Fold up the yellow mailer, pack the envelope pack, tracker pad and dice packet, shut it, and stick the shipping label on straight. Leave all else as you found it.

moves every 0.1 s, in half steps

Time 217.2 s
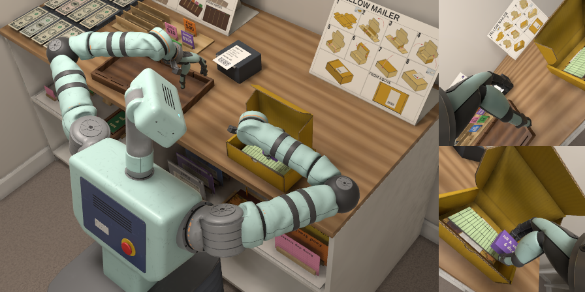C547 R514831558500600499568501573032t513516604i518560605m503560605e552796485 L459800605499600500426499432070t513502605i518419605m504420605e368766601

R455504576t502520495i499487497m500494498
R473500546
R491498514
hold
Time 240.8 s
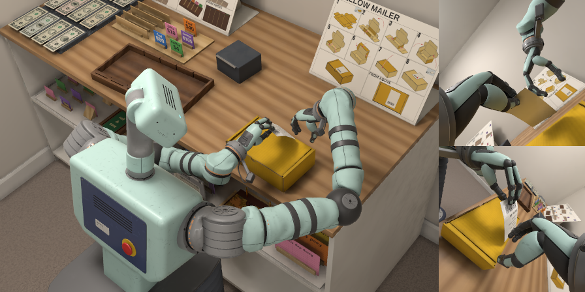C547 R538824564500600500428500569041t513513604i518566605m504566605e552802481 L514817564561547563467588466000t512464603i517456605m504453605e423846571

hold
hold
L499514497495490494500
R493498502 L498532493490480491500
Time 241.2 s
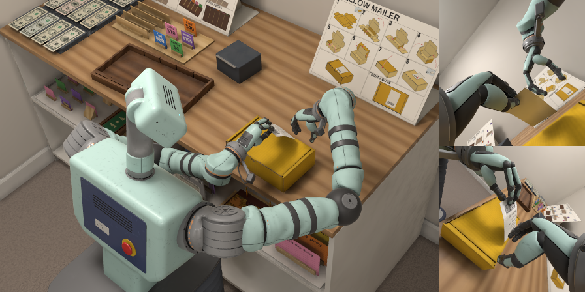C547 R538824564500600500428500569041t513513604i518566605m504566605e552802481 L513819564560547564470588464000t512464604i517456605m504453605e424847568

R469506517 L494534487492486493500
R444514537 L488532486
R433516546 L483534488
R437516545 L481536488e482512496
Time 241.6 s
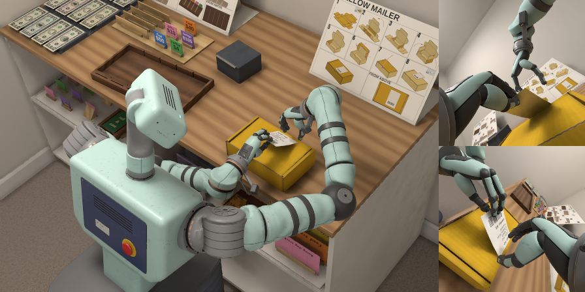C547 R528827571500600500428500569041t513513604i518566605m504566605e549804487 L511828562558548566475588459000t512464604i517456605m504453605e421852562

R462508526 L484536484e484510497
R486500506 L487534488e485510495
L490528491e487506494
L494522492e491504495
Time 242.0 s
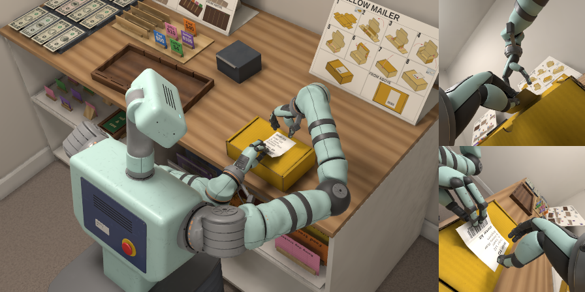C547 R523829574500600500428500569041t513513604i518566605m504566605e547805490 L509835559558547566475588459000t512464604i517456605m504453605e417854561

L495510494
L496500499
hold
hold
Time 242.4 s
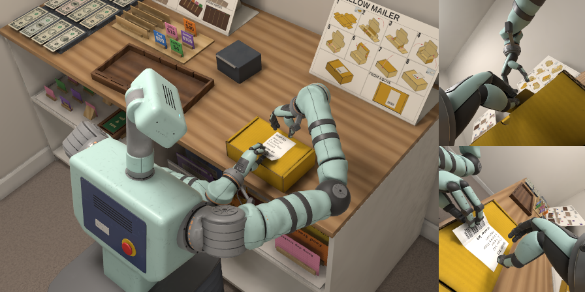C547 R523829574500600500428500569041t513513604i518566605m504566605e547805490 L509837559558548566475588459000t512464604i517456605m504453605e417855561

hold
hold
hold
R496496501
hold
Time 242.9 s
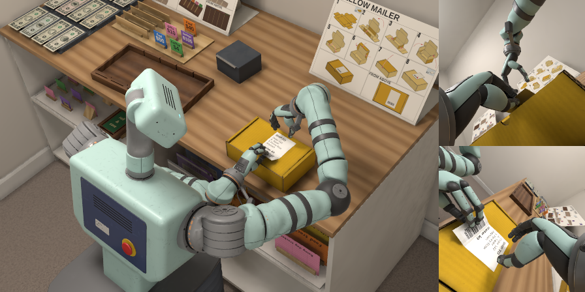C547 R523828574500600500428500569041t513513604i518566605m504566605e547805490 L509837559558548566475588459000t512464604i517456605m504453605e417855561

hold
hold
R499520497
R497542495
